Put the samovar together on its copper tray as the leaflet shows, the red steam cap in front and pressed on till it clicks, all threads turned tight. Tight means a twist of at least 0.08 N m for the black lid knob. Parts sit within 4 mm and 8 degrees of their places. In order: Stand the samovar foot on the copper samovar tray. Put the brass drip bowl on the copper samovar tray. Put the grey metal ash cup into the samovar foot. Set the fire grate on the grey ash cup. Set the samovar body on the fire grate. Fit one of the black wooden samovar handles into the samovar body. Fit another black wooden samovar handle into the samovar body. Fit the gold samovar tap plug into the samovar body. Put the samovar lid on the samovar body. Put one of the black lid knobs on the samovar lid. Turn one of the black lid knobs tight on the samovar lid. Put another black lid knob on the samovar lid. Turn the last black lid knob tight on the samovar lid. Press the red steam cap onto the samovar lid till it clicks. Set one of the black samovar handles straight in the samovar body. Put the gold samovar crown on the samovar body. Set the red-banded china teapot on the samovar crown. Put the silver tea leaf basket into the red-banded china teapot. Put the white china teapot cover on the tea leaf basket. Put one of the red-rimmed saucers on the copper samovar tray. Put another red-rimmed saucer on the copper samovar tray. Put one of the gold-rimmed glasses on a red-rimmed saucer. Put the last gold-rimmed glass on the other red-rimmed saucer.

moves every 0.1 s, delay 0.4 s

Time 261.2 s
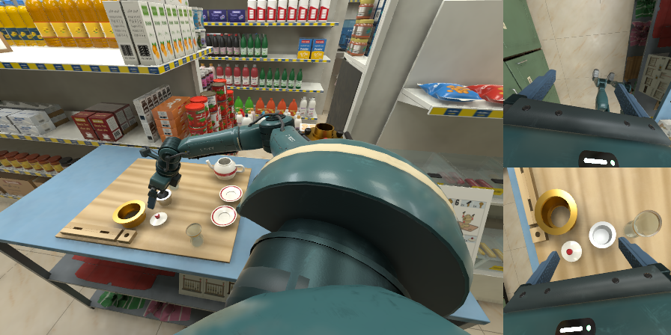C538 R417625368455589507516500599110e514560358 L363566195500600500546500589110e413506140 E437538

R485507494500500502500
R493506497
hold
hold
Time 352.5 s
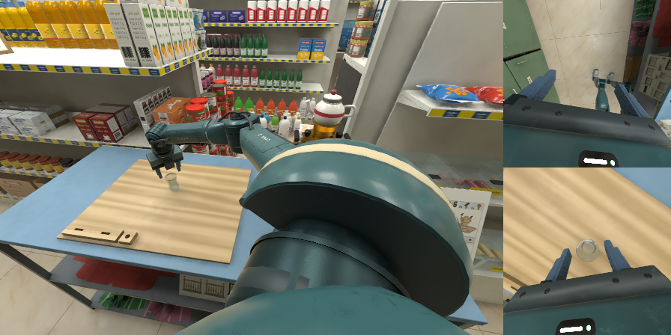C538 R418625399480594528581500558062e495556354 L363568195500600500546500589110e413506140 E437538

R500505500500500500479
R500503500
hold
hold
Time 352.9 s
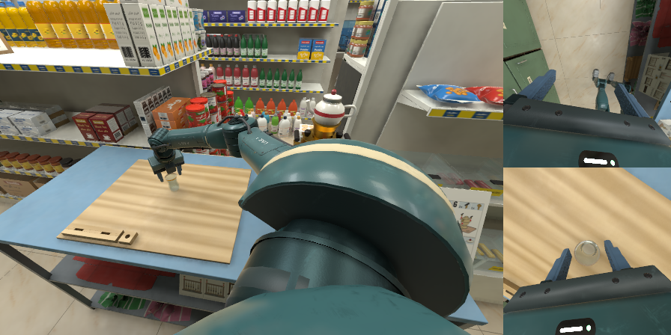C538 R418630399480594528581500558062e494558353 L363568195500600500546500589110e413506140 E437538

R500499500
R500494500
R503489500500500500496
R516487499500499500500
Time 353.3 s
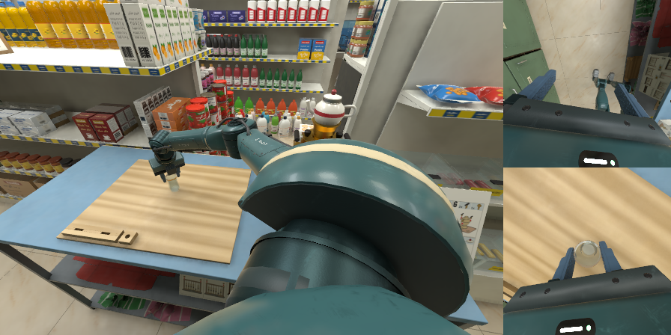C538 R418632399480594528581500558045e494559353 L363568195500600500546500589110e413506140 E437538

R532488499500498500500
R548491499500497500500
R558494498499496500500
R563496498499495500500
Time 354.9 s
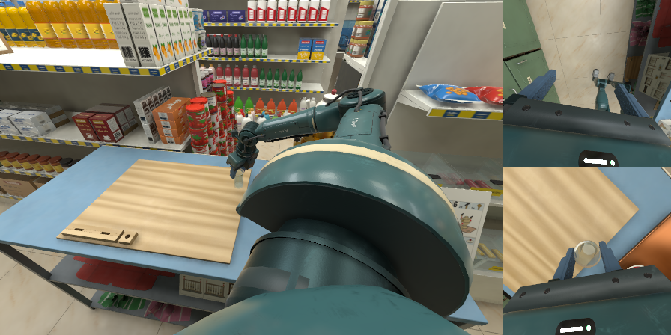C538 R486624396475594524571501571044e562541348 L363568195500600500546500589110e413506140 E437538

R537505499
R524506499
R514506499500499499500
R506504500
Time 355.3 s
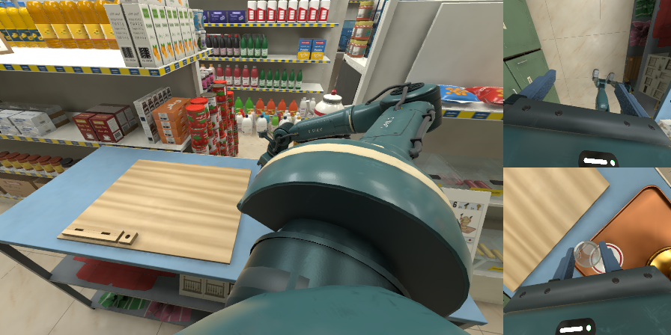C538 R513624394474594522567501574044e576535337 L363568195500600500546500589110e413506140 E437538

hold
hold
hold
hold
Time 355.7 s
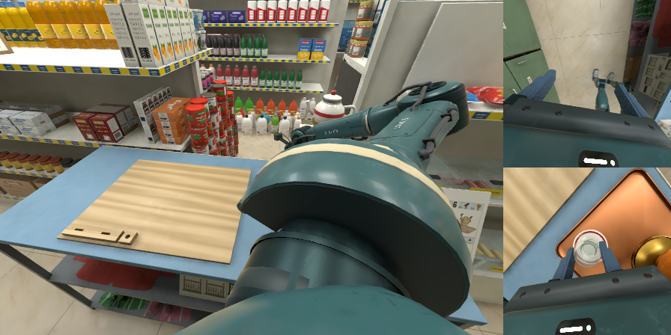C538 R527626394474594521564500577044e580534332 L363568195500600500546500589110e413506140 E437538

R499501500
R499503501500500501500
R499505501
R499505500501500500500
R499505500
R500506499
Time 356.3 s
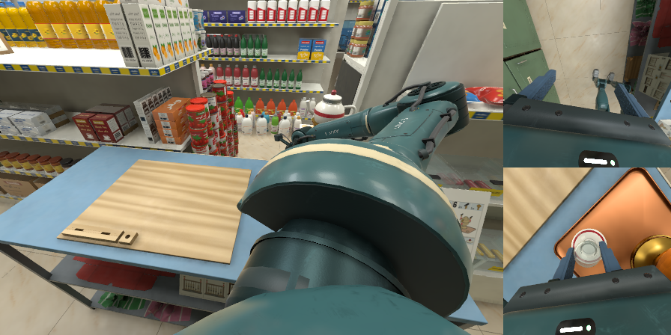C538 R527627394474594521564500577044e580534332 L363568195500600500546500589110e413506140 E437538

R500505500
R500504500
R500503500
R500500500
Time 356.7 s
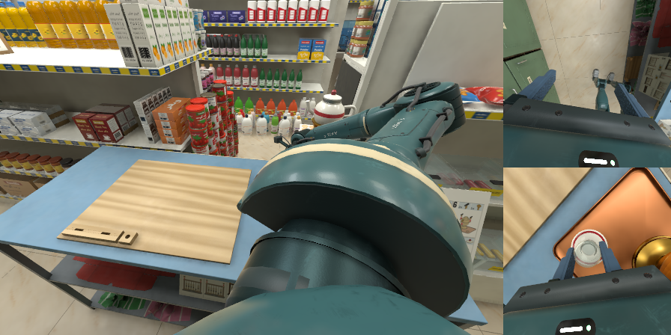C538 R527629394474594522564500577044e579535333 L363568195500600500546500589110e413506140 E437538

hold
hold
hold
hold
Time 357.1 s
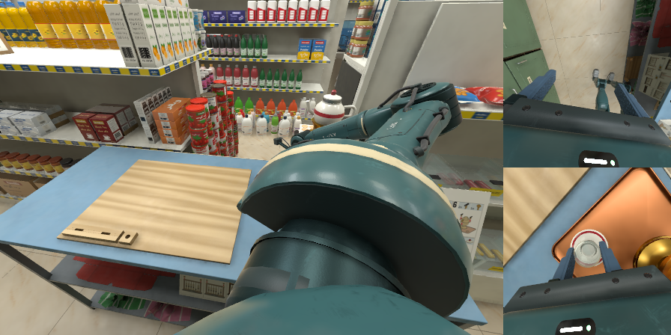C538 R527631394474594522564500577044e578535334 L363568195500600500546500589110e413506140 E437538

hold
R500500500500500500511
hold
hold
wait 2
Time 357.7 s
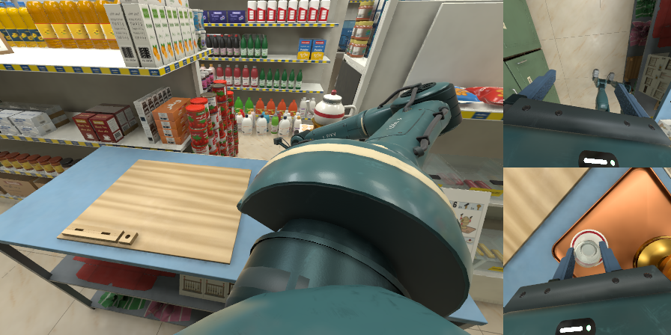C538 R527631394474594522564500577044e578535334 L363568195500600500546500589110e413506140 E437538

R500497500
R500494500
R501488500
R500482500
R497474501
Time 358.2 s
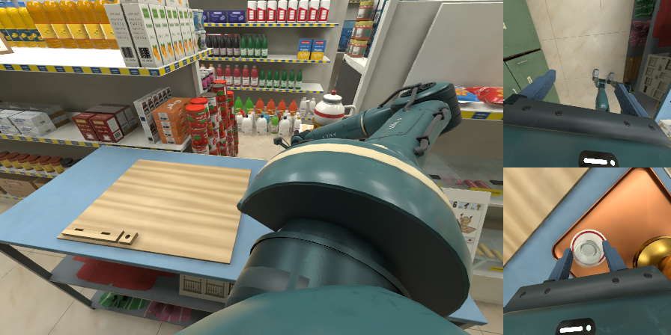C538 R527631394474594522564500577055e578535334 L363568195500600500546500589110e413506140 E437538

R493467501
R486462501
R478459501500499500540e501497498
R471458502500499500540e497501504
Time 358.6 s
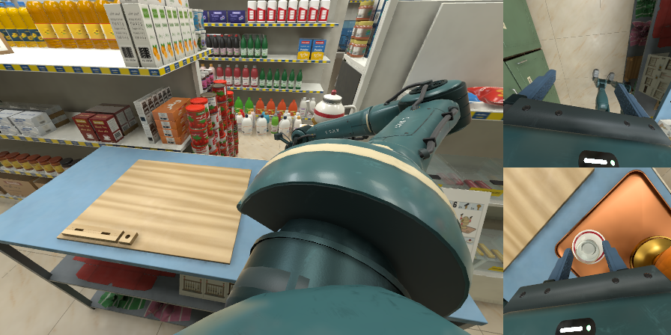C538 R527625394474594522564500577055e580533332 L363568195500600500546500589110e413506140 E437538

R467458503500500500540
R466463502500500500540
R467467502500500500533
R471473502
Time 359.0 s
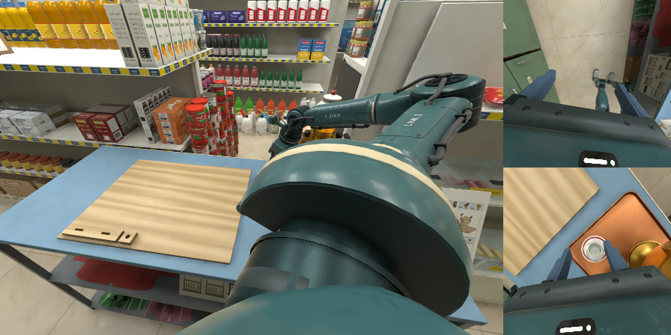C538 R520608395473594522563500577064e581531330 L363568195500600500546500589110e413506140 E437538

R477478502
R483485501
R489491501
R494495501
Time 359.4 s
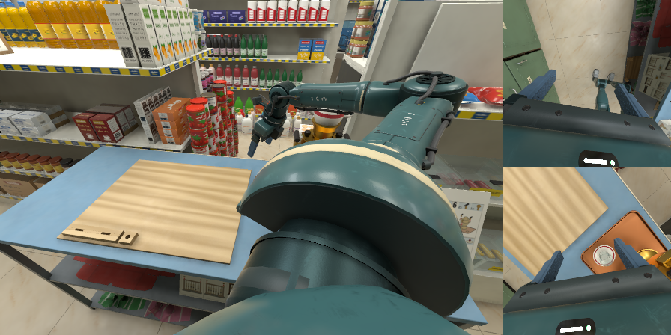C538 R506593396474594522563500577100e577531335 L363568195500600500546500589110e413506140 E437538

hold
hold
hold
hold
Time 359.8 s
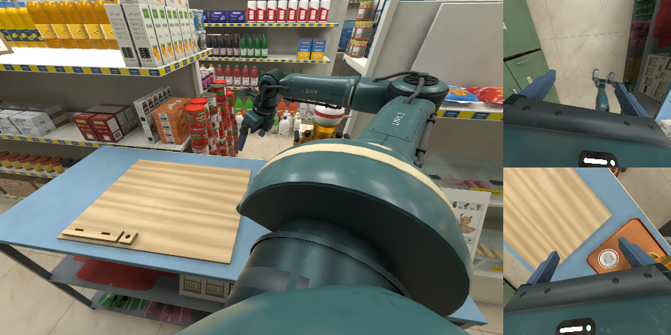C538 R499587396474594522563500577110e573533339 L363568195500600500546500589110e413506140 E437538

hold
hold
hold
hold
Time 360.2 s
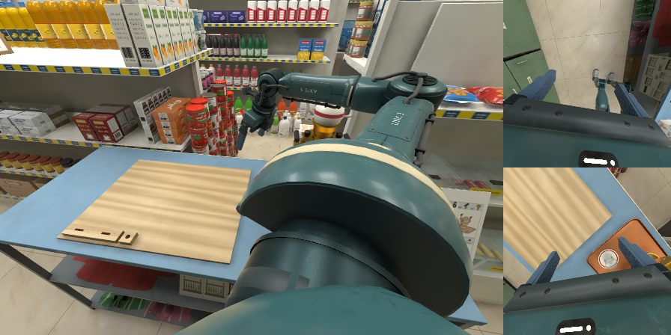C538 R499587396474594522563500577110e573533339 L363568195500600500546500589110e413506140 E437538

hold
hold
hold
hold
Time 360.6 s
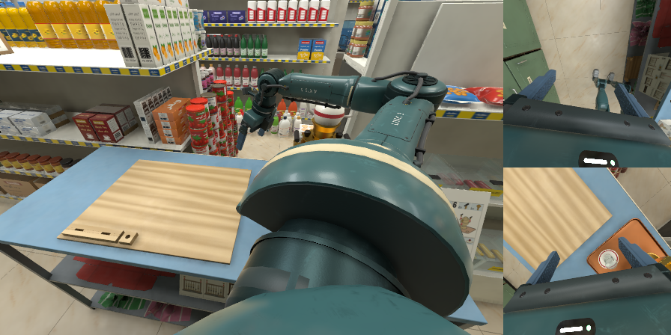C538 R499587396474594522563500577110e573533339 L363568195500600500546500589110e413506140 E437538

done
